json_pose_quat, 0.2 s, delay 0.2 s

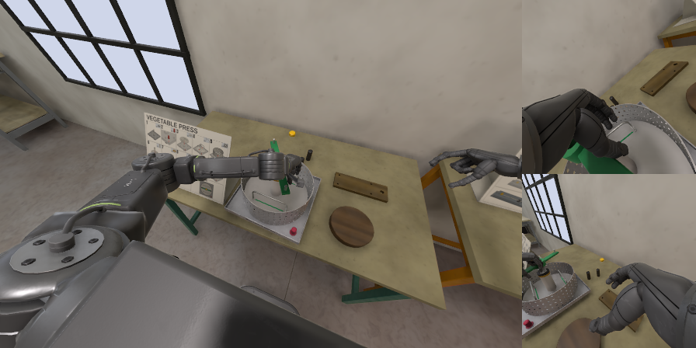R 576 -330 356, -25 59 -77, 92 38 0, 63, tips 13 2 104, 20 77 106, 5 77 105, -8 34 56, -18 33 50. L 530 53 232, 17 -15 -98, -97 16 -19, 31, tips 13 -4 104, 20 -49 105, 5 -45 105, -8 -34 56, -18 -33 50. Base. Head 21 52. Camera 126 25 723, 58 22 -78, 36 -93 0
{"right": {"position": [0.576, -0.330, 0.356], "rotation": [0.285, -0.523, -0.781, -0.188], "gripper": 0.063, "thumb": [0.013, 0.002, 0.104], "index": [0.020, 0.077, 0.106], "middle": [0.005, 0.077, 0.105], "ring": [-0.008, 0.034, 0.056], "little": [-0.018, 0.033, 0.050]}, "left": {"position": [0.530, 0.053, 0.232], "rotation": [0.017, -0.640, 0.760, -0.110], "gripper": 0.031, "thumb": [0.013, -0.004, 0.104], "index": [0.020, -0.049, 0.105], "middle": [0.005, -0.045, 0.105], "ring": [-0.008, -0.034, 0.056], "little": [-0.018, -0.033, 0.050]}, "base": [0.000, 0.000, 0.000], "head": [0.367, 0.899]}

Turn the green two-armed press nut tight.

{"right": {"position": [0.575, -0.329, 0.357], "rotation": [0.284, -0.523, -0.781, -0.188], "middle": [0.005, 0.078, 0.105], "little": [-0.018, 0.033, 0.049]}, "left": {"position": [0.489, 0.144, 0.229], "rotation": [0.012, -0.640, 0.760, -0.107], "gripper": 0.027, "thumb": [0.013, -0.003, 0.104], "index": [0.020, -0.042, 0.105], "middle": [0.005, -0.041, 0.105], "ring": [-0.008, -0.034, 0.055]}, "head": [0.365, 0.899]}
